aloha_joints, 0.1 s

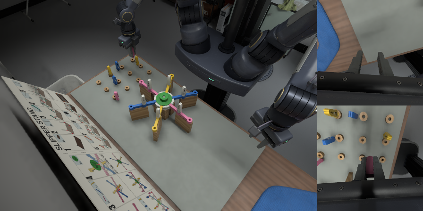R joints -34 26 -61 118 6 40 54, 366 -320 159, 0 0 -100, -99 -17 0, 12. L joints 15 14 -6 105 -21 56 -34, 395 378 210, 0 0 -100, -40 -92 0, 32. Torso joints 535. Base. Camera 814 332 817, -39 -41 -83, -70 71 -2
[0.266, 0.241, -0.101, 1.825, -0.365, 0.979, -0.587, 0.29, -0.596, 0.456, -1.063, 2.061, 0.106, 0.707, 0.936, 0.11, 0.535, 0.000, 0.000, 0.000]

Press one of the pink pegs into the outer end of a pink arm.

[0.266, 0.240, -0.101, 1.825, -0.364, 0.979, -0.588, 0.29, -0.751, 0.525, -1.065, 2.000, 0.167, 0.786, 1.120, 0.00, 0.535, 0.000, 0.000, 0.000]
